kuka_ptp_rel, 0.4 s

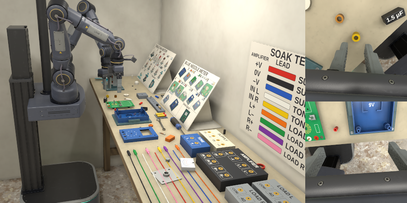R joints 6 -2 -2 121 -23 60 4, 321 -300 168, 0 0 -100, 0 -100 0, 110. L joints -28 34 9 122 -32 43 8, 320 29 68, 0 1 -100, -82 -57 0, 29. Torso joints 477. Base. Camera 34 -1836 646, 28 90 -34, 96 -29 3

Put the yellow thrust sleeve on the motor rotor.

L: PTP_REL {A1 -1.04, A2 6.55, A3 -3.68, A4 0.74, A5 -4.46, A6 -7.34, A7 3.59}
